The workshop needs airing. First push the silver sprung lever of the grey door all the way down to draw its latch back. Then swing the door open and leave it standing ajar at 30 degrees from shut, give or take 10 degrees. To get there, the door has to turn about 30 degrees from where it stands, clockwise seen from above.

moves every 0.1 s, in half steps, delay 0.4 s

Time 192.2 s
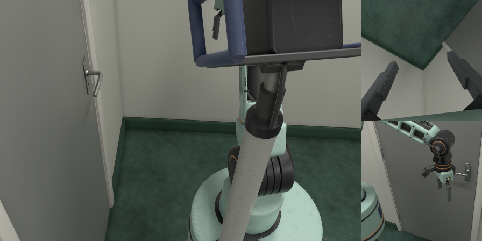C546 R542695540500600500428500431080e543604451

hold
R491506497499502504500
R476514496495504509500
R457528491490506518500
R438538489485510524500
R422548485482512532500
R411554481479514535500
R403558480478516539500
R400560482477516541500
R400558484477516541500
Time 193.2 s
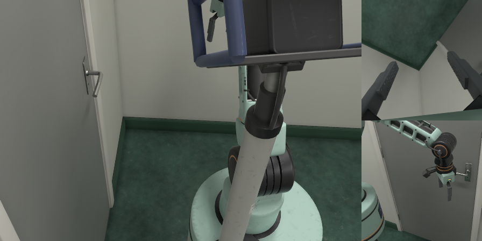C546 R536699539492600495426491433080e543605453

R399556481477516541500
R398556483477516541500
R399554481477516541500
R400552484477516541500
R400550484477516541500
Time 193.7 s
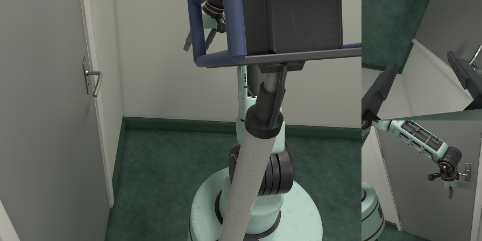C546 R517711535465592483426462445080e543612462

R398548483477516541500
R398548483477516541500
R400546484477516541500
R400544484477518541500
R398540483477518541500
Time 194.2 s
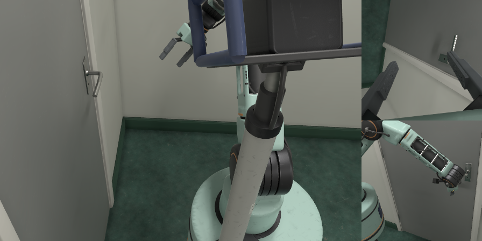C546 R496722532439575474435434462080e545621472

R398538483477518541500
R402534484478516539500
R410528485479514535500
R426520488483512530500
R442512490488510523500
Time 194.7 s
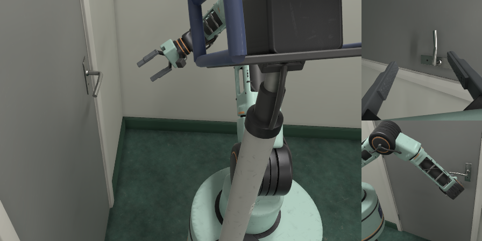C546 R475732528417549472454413482080e547635483

R462506493492506516500
hold
hold
hold
R498500499500500500474
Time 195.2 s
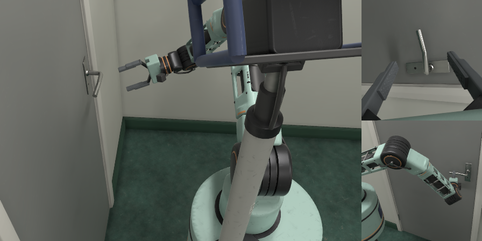C546 R457737525406524475476403498080e547649491

R483504494503500499500
R462510489504500499500
R439518480509502499500
R421524476513502500500e453514500
R411524475513502500500
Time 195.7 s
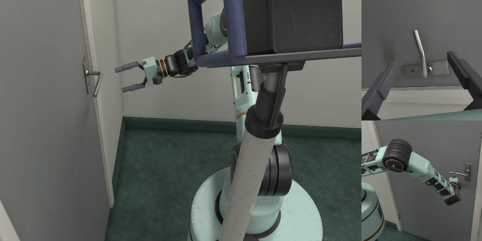C546 R454738525405520476479402500080e547652492

R409524476511500500500
R416520479
R428518483504500499500
R447512488
R465508492502502501460
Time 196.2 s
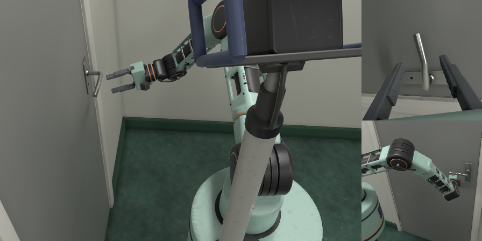C546 R442741521405521478479402495054e540654493

R482504496500502500460
R492500497500500500460
hold
hold
R500500500500500500464
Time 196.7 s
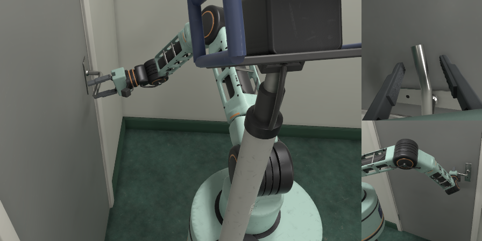C546 R428745518405522478479403491054e532659493

hold
hold
hold
hold
R502512501506502500500
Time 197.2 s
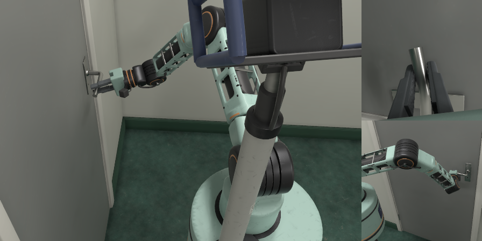C546 R427745518405522478479403491016e531659493

R501524503517502500500
R502538507530500498500
R502550511539500499500
R502554518541502498500
R503556522543502498500
R503556527542502496500
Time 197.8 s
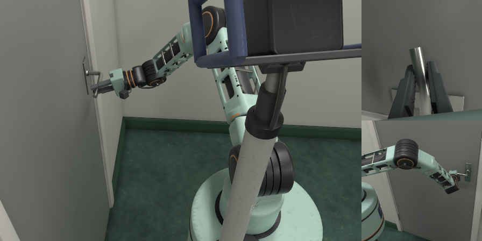C546 R427746518405524480479403485015e531659493

R504554531542502496500
R502550535542502496500
R503548539539502497500
R504540537533502497500
R503534533524502498500
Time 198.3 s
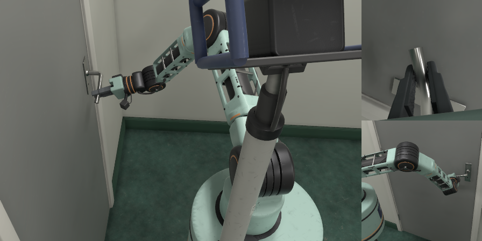C546 R427754520405529489479414453016e532662494

R503526527513502498500
hold
R503522522499504497500
hold
hold
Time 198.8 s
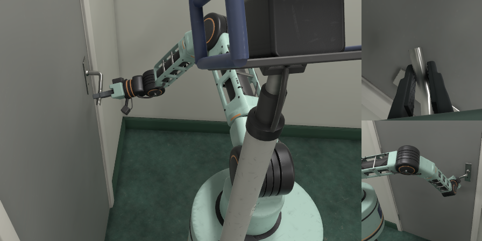C546 R427759524405531497479431431016e533666495

hold
R518522521497506497500
R535522521497508497500
R562522518497512497500
R589522512494516498500
R611518503490520499500
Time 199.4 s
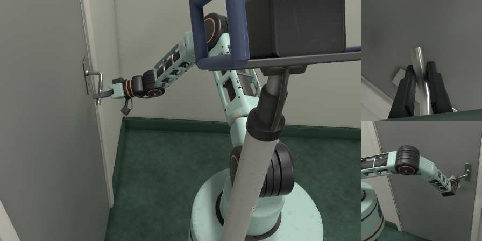C546 R427759524405531498479432430015e533666495

R623514493483522500500
R628506480474524501500
R628498467465524502500
R624492457460524505500
R621486452457522508500
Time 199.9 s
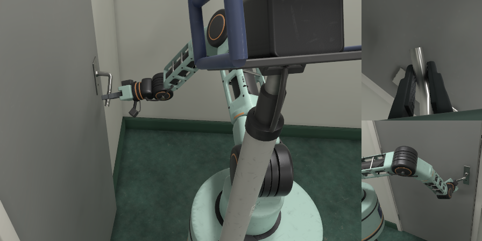C546 R437759524405531504474432432015e541663496

R617484446456522510500
R614480443455522512500
R611478438455522514500e593474471
R610476435457522514500e596476468
R609474432459522515500
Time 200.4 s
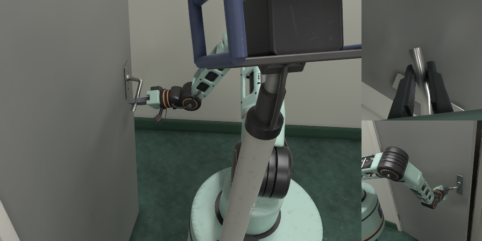C546 R463756516406530514467420450016e560654493

R605474431460522516500
R596476434464520517500
R583478438469518515500
R562484450476514513500
R544488460484510509500
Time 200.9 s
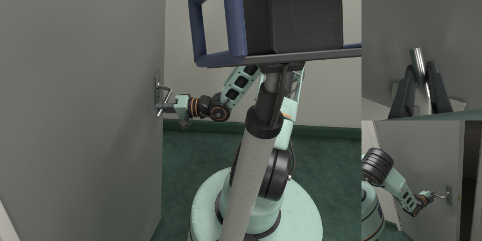C546 R486750504406527521469407479015e578647487

R522494474489506507500
Re519506494
hold
hold
hold
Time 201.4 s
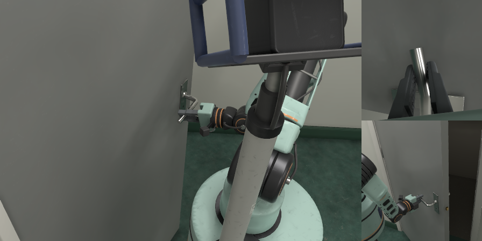C546 R504745494407523529476403501015e592643479

R494500494497500501524
hold
hold
hold
hold
hold
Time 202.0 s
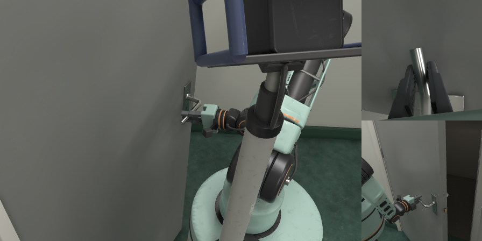C546 R505745493407523530477403502015e594643478

R504500499499500502540
R520496492
R543490488
R571482479
R591476471
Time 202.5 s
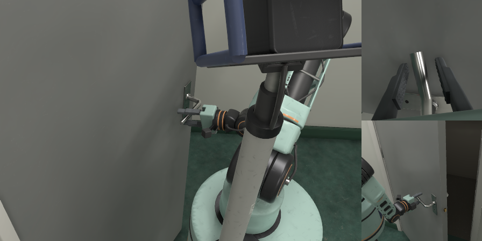C546 R504745492407523529477403503044e594643478

R604474465
R606474465
R592478469
R572482477
R543490486
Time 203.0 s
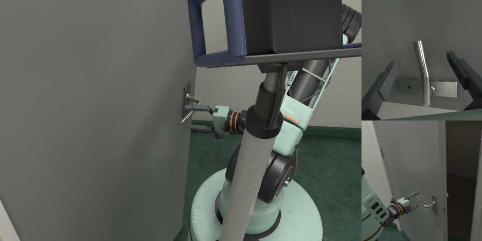C546 R516742488407522530478403503079e599640473

hold
hold
hold
hold
hold
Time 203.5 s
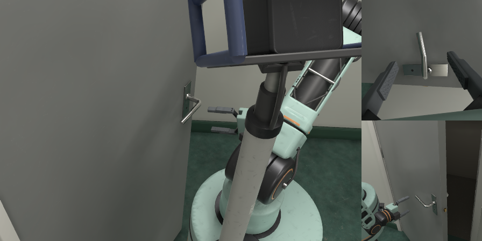C546 R532739483407522530478403503079e606633463

hold
hold
hold
hold
hold
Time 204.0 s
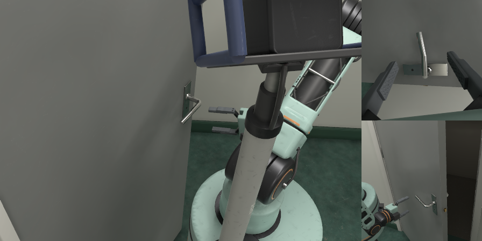C546 R532739483407522529478403503079e606633463

hold
hold
hold
hold
hold
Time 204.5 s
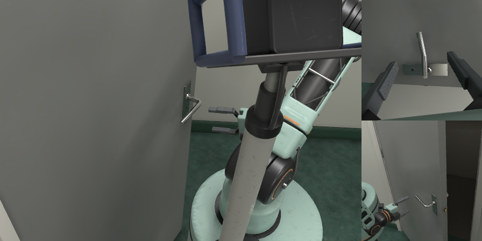C546 R532739483407522529478403503079e606633463

done
